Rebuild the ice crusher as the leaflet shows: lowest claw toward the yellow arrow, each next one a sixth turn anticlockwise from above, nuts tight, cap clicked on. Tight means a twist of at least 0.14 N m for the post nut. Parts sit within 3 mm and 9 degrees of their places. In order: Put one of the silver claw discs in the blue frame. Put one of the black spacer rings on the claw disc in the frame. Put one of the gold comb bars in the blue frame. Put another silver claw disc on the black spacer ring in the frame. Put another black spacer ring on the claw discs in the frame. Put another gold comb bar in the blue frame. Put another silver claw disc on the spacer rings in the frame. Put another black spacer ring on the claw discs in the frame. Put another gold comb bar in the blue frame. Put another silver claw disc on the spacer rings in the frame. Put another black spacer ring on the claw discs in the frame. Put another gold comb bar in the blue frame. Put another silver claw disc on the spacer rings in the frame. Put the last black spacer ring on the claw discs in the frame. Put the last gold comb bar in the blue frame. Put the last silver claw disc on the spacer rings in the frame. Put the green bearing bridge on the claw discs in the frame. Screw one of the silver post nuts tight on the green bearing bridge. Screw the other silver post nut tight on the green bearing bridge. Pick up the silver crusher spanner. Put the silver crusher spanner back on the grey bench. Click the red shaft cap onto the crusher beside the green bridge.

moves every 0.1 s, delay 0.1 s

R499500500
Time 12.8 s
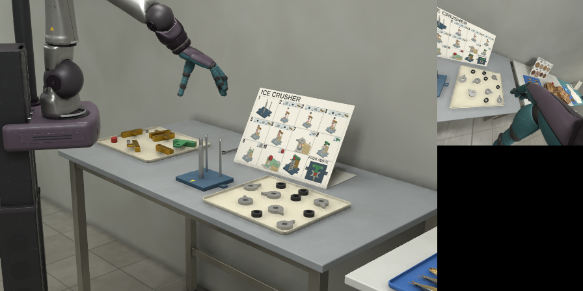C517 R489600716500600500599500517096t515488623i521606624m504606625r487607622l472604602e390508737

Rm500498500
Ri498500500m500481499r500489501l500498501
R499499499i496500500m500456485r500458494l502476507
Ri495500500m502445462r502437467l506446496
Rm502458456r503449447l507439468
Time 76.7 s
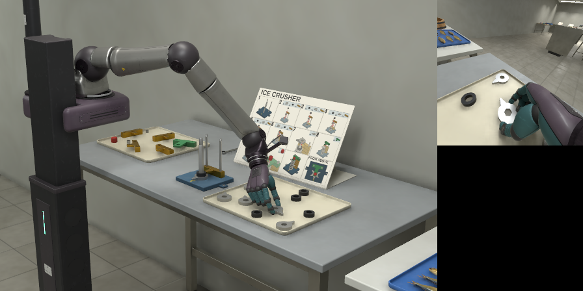C517 R545695734543589483463500407026t516518624i515577626m506543574r490540566l479539559e474584761

Rt501514497i502485496l501500497
Ri501485497m500500497r500500497
Rt500516497i501484497m500500497r500500497l501501497
Rm500500497
Rm500500497r500500497
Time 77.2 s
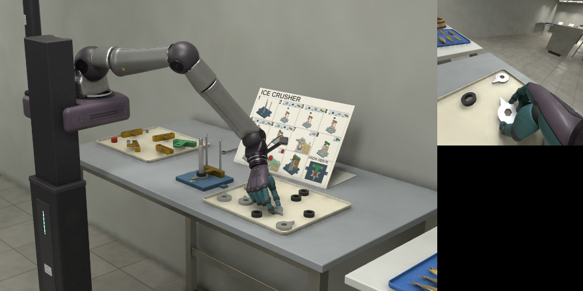C517 R545695734543589483463500407025t516519624i515575625m506544570r490540562l479540555e474584761

Rm500500497r500500497l500500498
hold
R497496503m500500497r500501497l500500498
R493489507
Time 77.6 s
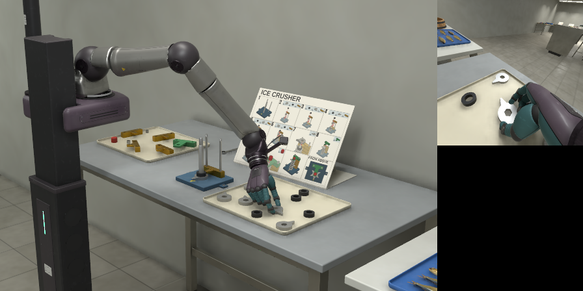C517 R545695734543589483463500407025t516519624i515575625m506544566r490540559l479540553e474584761

R485479516500501500500
R475471527500502500500m500501498r499501499l500501499
R466467538500504500500
R459466545500505500500e492461509
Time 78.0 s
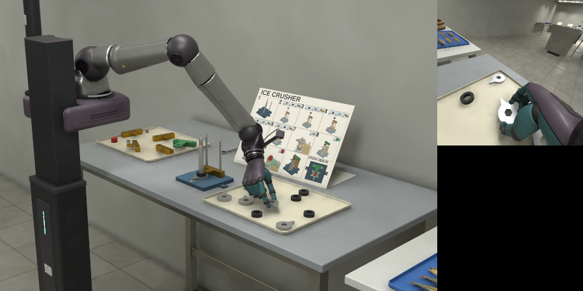C517 R539688740542589483462500408025t515519624i514575625m506544564r490541557l479541552e473573762

R456466549500506500500r500502499l500501499
R455467550500506500500
R455467550500506500500
R455467550500507501500
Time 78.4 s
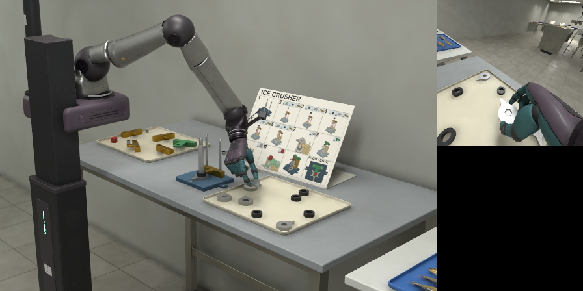C517 R524677757541589480456500410026t515519624i514575625m506545563r490543556l478542551e470560767

R455466550500507501500
R455466550500507501500e491472519
R455466551500507500500e491474519
R455467550500507500500e491476520
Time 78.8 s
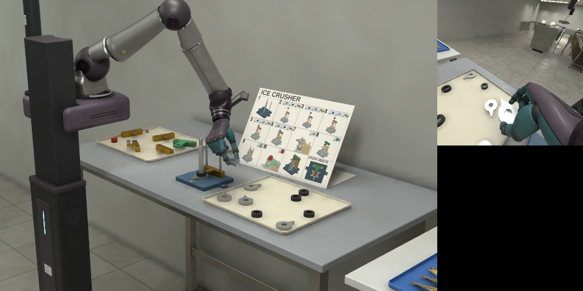C517 R509665775539589476449500414026t515519624i514575625m506545563r490543556l478542551e466549774

R455467550500507500500e491477522
R455468549500506500500e490479522
R460476545500505501500
R468489536500504501500
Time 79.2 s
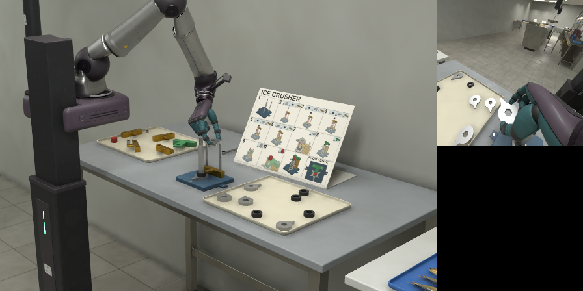C517 R491653794537589473442500419026t515519624i514575625m506545563r490543556l478542550e463541782

R478499524
R488503512501502500500
hold
hold
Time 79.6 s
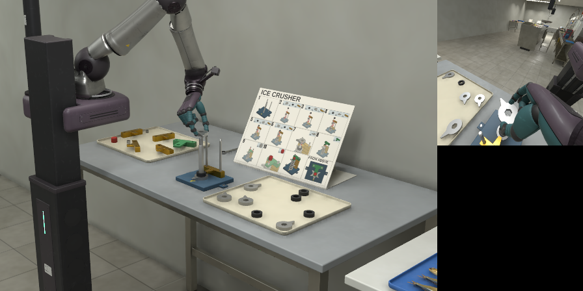C517 R486653800537589472440500420026t515519624i514575625m506545563r490543556l478542551e464542786

hold
hold
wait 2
R500499499
hold
